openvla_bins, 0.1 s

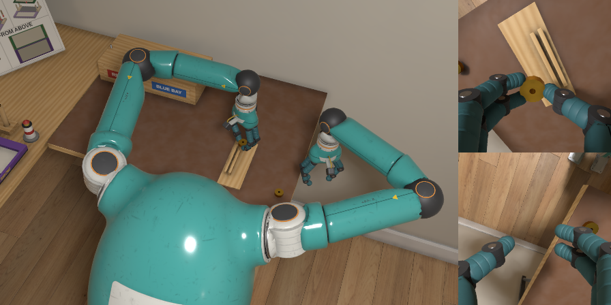R 263 74 1596, -3 66 75, -99 6 -10, 44, tips 0 -31 145, 12 30 147, -12 30 146. L 41 -34 1660, -4 66 75, -65 -58 48, 16, tips 0 17 144, 12 -18 146, -12 -15 145. Base. Camera 1349, 4 -66 -75

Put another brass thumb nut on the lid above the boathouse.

119 129 131 129 109 106 88 128 128 128 128 128 128 128 128 128 118 123 126 128 128 128 3 128 128 128 128 128 128 128 128 128 128 128 128
